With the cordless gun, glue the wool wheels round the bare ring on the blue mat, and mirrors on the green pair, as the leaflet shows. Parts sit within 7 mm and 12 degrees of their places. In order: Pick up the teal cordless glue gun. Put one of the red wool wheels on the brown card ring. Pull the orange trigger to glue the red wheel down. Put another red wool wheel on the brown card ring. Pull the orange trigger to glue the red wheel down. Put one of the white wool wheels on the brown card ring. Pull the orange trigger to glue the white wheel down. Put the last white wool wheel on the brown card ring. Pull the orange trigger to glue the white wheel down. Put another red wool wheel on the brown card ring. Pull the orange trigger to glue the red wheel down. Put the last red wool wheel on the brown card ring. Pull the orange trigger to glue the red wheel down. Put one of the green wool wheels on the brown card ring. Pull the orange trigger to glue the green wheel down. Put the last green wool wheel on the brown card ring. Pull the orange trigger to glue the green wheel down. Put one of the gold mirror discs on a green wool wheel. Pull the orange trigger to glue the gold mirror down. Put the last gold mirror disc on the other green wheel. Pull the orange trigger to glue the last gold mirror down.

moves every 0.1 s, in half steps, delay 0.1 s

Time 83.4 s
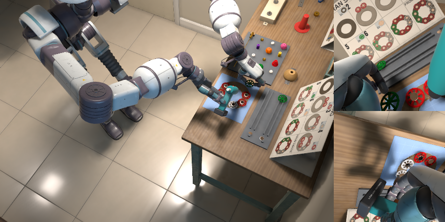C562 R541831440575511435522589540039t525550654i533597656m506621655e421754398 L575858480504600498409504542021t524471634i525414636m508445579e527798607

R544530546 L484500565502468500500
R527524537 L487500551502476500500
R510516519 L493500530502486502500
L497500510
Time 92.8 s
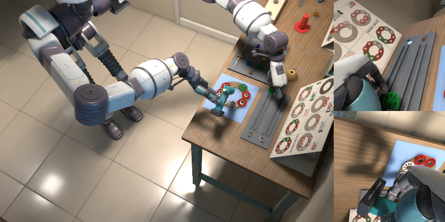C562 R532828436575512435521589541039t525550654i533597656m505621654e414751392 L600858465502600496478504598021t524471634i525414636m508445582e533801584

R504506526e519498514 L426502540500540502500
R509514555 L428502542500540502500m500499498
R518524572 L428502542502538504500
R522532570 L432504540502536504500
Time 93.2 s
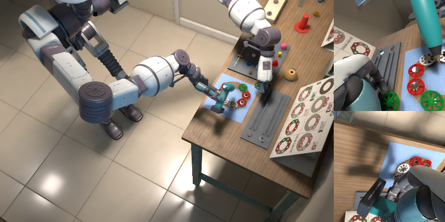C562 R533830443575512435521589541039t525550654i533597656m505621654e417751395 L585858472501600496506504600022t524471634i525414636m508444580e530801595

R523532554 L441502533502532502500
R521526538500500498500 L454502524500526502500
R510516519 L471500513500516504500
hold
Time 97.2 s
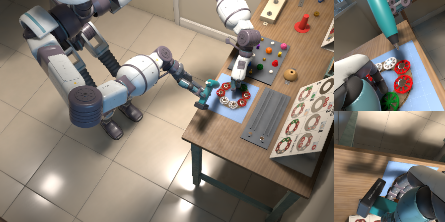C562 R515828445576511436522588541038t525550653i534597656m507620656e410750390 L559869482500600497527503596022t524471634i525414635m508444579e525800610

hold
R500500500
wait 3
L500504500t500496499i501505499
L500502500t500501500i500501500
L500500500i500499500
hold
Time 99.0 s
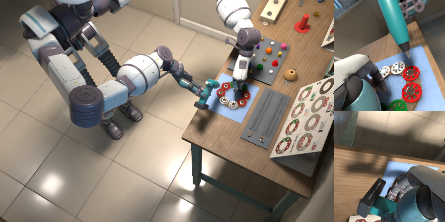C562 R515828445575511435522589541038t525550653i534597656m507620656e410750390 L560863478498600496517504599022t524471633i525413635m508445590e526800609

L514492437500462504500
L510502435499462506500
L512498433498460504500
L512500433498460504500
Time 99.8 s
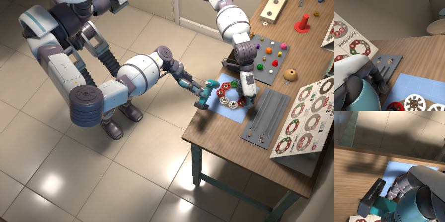C562 R515828445575511435522589541038t525550653i534597656m507620656e410749390 L565861451493599493464504593021t524471633i525413635m508445592e530805590

L510502433500460502500
L510500431498462502500
L510500433498462504500
L512500433500460504500
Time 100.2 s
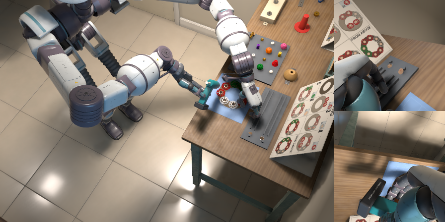C562 R515828445575511435522589541038t525550653i534597656m507620656e410749390 L568861435491599489437503577021t524471633i525413635m508445592e532810573

L512500433500460502500
L510502433500462502500
L510504439500466502500
L506514456500474502500
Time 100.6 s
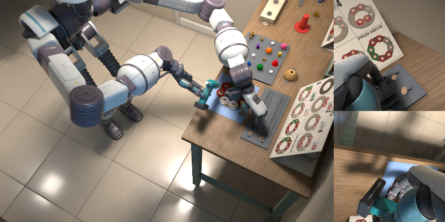C562 R515828445575511435522589541038t525550653i534597656m507620656e410749390 L571861422490599486418500558021t524471633i525413635m508445592e530814556

L504524474500484500500
L503522490
L500508498500498498500
L500500502
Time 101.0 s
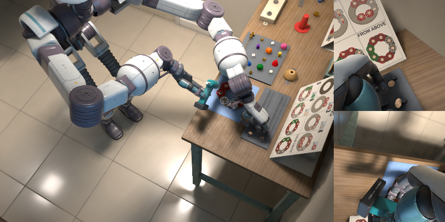C562 R515828445575511435522589541038t525550653i534597656m507620656e410749390 L572864416491598485413499549021t524471633i525413635m508445592e529816552

hold
hold
hold
L493506485t500497500i500504500e499496486
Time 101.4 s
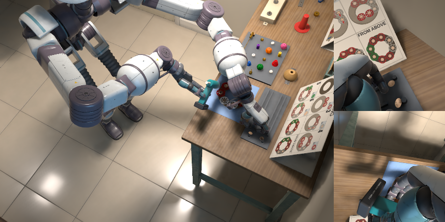C562 R515828445575511435522589541038t525550653i534597656m507620656e410749390 L572864417491599485413500549021t524471633i525413635m508445592e529816552

L488512473t500498499i500502499
L488520473t500499500i500501500
L493526487t500501500i500501500
L496518496t500499500i500503500m500500499
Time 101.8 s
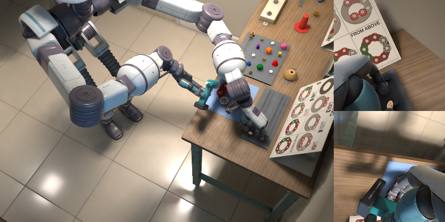C562 R515828445575511435522589541038t525550653i534597656m507620656e410749390 L570867412491599486413499549018t524469633i525415635m508445592e528816548

L500506500t501500500i500501500m500500501
Li500501500
Lt500499500i500499500m500500501
Li500502500
L502500502t500495500i501505500
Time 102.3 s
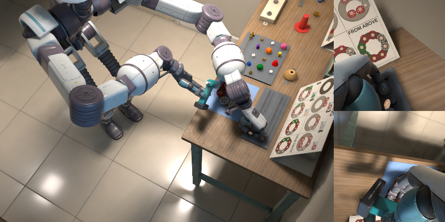C562 R515828445575511435522589541038t525550653i534597656m507620656e410749390 L570869412491599485413500549017t524468633i526416635m508445593e528817547

L502500502498500500500t500495500
Li501505500
L500500502
Lt500498500i500502500
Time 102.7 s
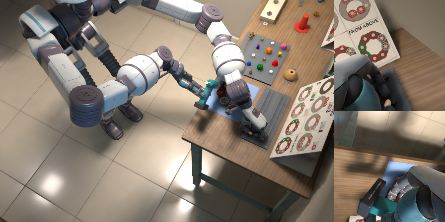C562 R515828445575511435522589541038t525550653i534597656m507620656e410749390 L570869412491598484413500549010t524464633i527422635m508445593e528818548

hold
Lt500498500
L500498502t500502500i500501500
Lt500499499i500503499m500500498
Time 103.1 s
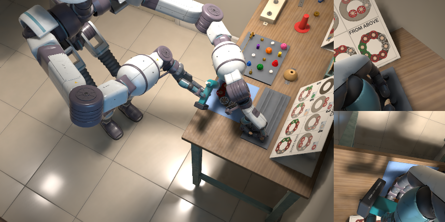C562 R515828445575511435522589541038t525550653i534597656m507620656e410749390 L570869412491598484413500549007t524461633i527423635m508445593e528818548

Lt500499500i500501500m500501500
L500500500i500501500
Lt500498501i500499501m500500501
Lt500501500i500497500
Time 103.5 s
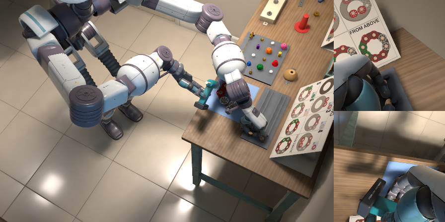C562 R515828445575511435522589541038t525550653i534597656m507620656e410749390 L570869413491598484413500549005t525461633i527425635m508446593e528818548

Lt499504500i499494500
L500500500
Lt500503500
hold
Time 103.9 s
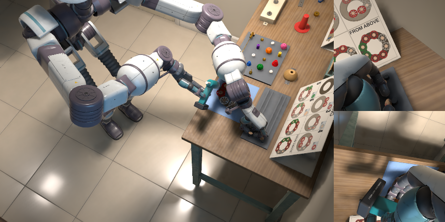C562 R515828445575511435522589541038t525550653i534597656m507620656e410749390 L570869413491598484413500549011t524464633i526419635m508446593e528818548

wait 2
L498502500
L498506500
L500508500
L500508500
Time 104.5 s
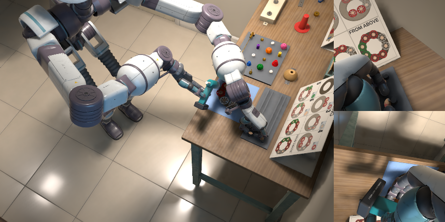C562 R515828445575511435522589541038t525550653i534597656m507620656e410749390 L570869413491598484413500549012t524464633i526419635m508446593e528818548

hold
Lt500501501
hold
L500508500502500500500
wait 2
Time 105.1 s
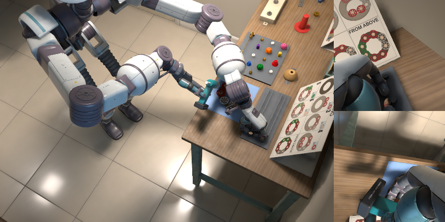C562 R515828445575511435522589541038t525550653i534597656m507620656e410749390 L570869413492598485413500549012t524464633i526419635m508446593e528818548

Lt500499501i500501501
Lt500496501i501504501
hold
Li501505500
Lt500498500i500505500
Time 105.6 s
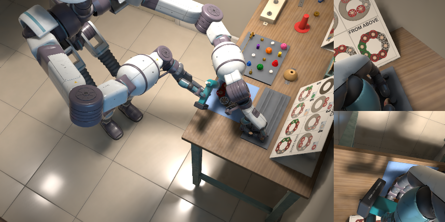C562 R515828445575511435522589541038t525550653i534597656m507620656e410749390 L570869412492598485413500549007t524461633i527423635m508446593e528818548

Li500505500
L500506502t500498500i500505500
Lt500502500i500501500
L500508502t500499499i500502499m500500498
Lt500497498i501504497m500501496
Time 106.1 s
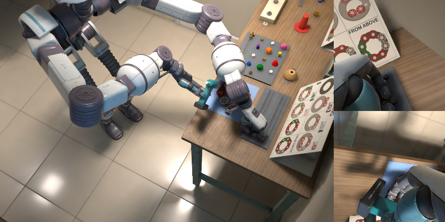C562 R515828445575511435522589541038t525550653i534597656m507620656e410749390 L570869412492598485413500549004t525460633i527427635m508446593e528818548

Lt500495498i501505497
Li501505498m500500496
Lt500494499i501506498m500500496
L500508500m500500496
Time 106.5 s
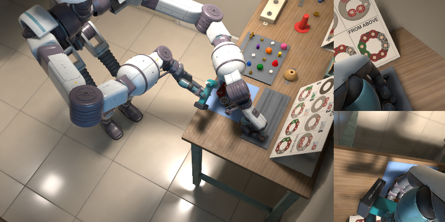C562 R515828445575511435522589541038t525550653i534597656m507620656e410749390 L570870412492598485413500549004t525460632i527427635m509446588e528818548

Lm500500496
hold
Lm500500496
L500506502
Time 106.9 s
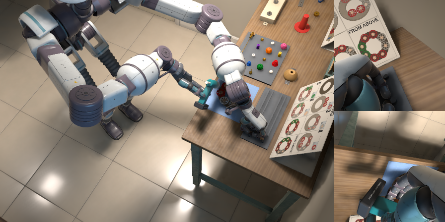C562 R515828445575511435522589541038t525550653i534597656m507620656e410749390 L570869412492598485413500549003t524460633i527427635m509446584e527818548

L500494504m500500497
L501478508m500499498
L503466530
L505462557t501496498i501504498m500498498
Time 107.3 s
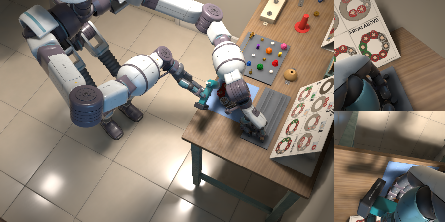C562 R515828445575511435522589541038t525550653i534597656m507620656e410749390 L570868413491599485413500549003t524460633i527427635m509446580e528817548

L509470583i500503499m500499499
L509478597e513480596
L511490603t501495498i501504498e511478603
L511496603i501505497
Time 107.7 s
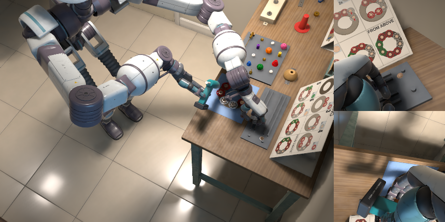C562 R515828445575511435522589541038t525550653i534597656m507620656e410749390 L571862428492599485413500549004t524460633i527427636m509444579e530814564

L509500603t501494497i501506497
R506498499 L511498603
R533500493 L511500605t501493497i501507497
R567504488 L511500605
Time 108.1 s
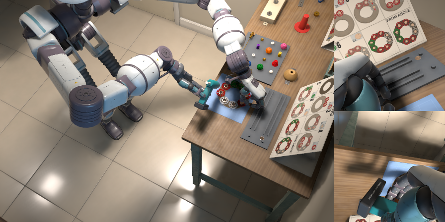C562 R516828445575511435522589541038t525550653i534597656m507620656e411750391 L573861452492599485413501549004t524460633i527427635m509444579e529809590

R596506483 L511500603e487456597
R608508482 L511500603
R607512492500500500500 L511500601
R594520506e556518543 L509500597500502502500i501506498
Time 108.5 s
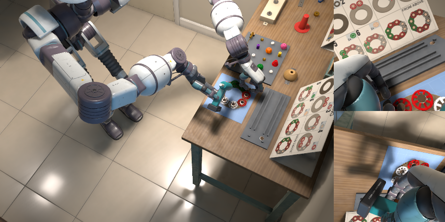C562 R535830442575511435522589541038t525550653i534597656m507620656e421753398 L575861473492599485413500549004t524460633i527427635m509444579e525800609

R566526522 L509498583t501494498i501505498
R539526530500498500500 L506498565t500496499i500503499
R514520523 L501502538m500500502
Lm500501503
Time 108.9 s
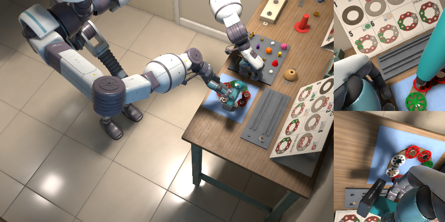C562 R548835446575512435522589541038t525550653i534597656m507620656e429757405 L576861489492598485413500550004t524460634i527427636m509444579e521793621

R500498500
L500500498
Rt504522491m499492499
Rm499488499
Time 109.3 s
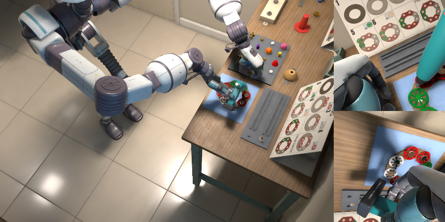C562 R548835446575512435521589541038t525550653i534597656m507620656e429757405 L576861490491598485413500550004t524460634i527427636m509445582e522793621

Rm499489499
Rm500486498
Rm500484498
Rm500482497
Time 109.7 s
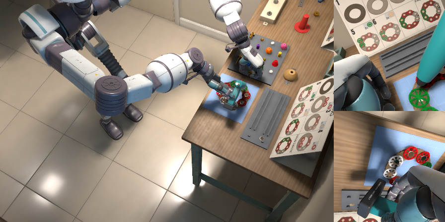C562 R548835447575512435521589541034t524550653i533597656m506611655e429757405 L576861490491598485413500550004t524460634i527427636m509445582e522793621

Rm500483497
hold
hold
hold
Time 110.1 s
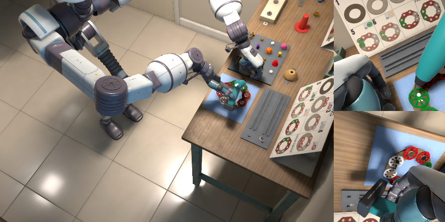C562 R548835447575512435521589541031t526548654i533595655m505602654e429757405 L576861490491598485413500550004t524460634i527427636m509445582e522793621

Rt502525490m500517500
Rt500525490m500518501
Rt500525490m501518500
Rm501518498
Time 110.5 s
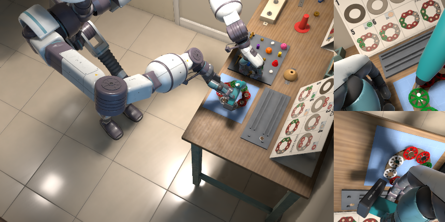C562 R548835447575512435521589541037t524549654i533596655m505616654e429757405 L576861490491598485413500550004t524460634i527427636m509445582e522793621

Rt508522491m500506499
Rt513521492m499498500
Rt515521492m499492500
hold
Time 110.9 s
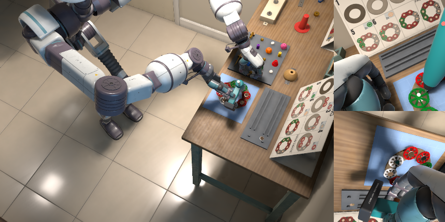C562 R548835447575512435521589541041t521550653i534596656m505626654e429757405 L576861490491598485413500550004t524460634i527427636m509445582e522793621

hold
hold
R486482483 L486498477
R467468469 L472498451
